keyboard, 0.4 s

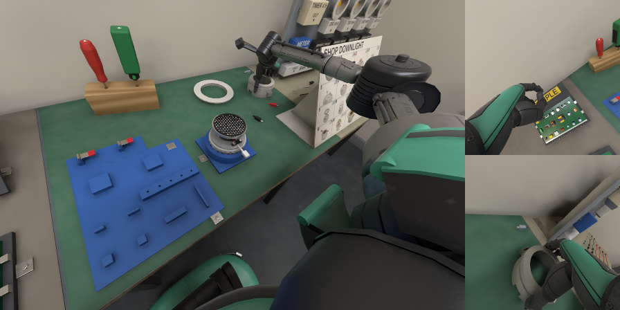R 178 362 698, 6 99 13, 40 -15 91, 96, tips 15 -14 122, 21 111 122, 4 110 123, -13 105 122, -28 103 103. L -472 81 112, 0 100 0, 59 0 -81, 0, tips 33 -78 95, 28 -109 121, 5 -40 64, -10 -38 59, -22 -37 55. Base. Head -37 41. Camera 1183, 12 78 61, 99 -15 0

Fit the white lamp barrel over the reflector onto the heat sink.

R> r11 x2 index 0 2 0 middle 0 -1 0 ring 1 1 0
